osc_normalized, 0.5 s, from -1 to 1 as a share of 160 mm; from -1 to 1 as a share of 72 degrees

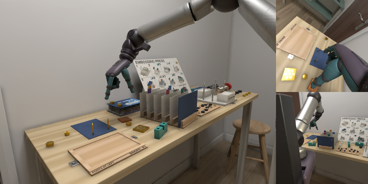R 671 -1 149, -6 -5 -100, 49 87 -7, 72, tips 15 -12 123, 15 105 124, 6 44 75, -10 40 66, -21 39 60. Base. Camera 311 583 298, 42 -88 -21, -90 -43 -3

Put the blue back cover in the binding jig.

[0.236, 0.332, -0.272, 0.035, -0.017, 0.074, -0.49, 0.000, 0.000, 0.000, 0.000, 0.000, 0.000, 0.000, 0.000, 0.000, 0.000, 0.000, 0.000, 0.000, 0.000, 0.000, 0.000, 0.000, 0.000]
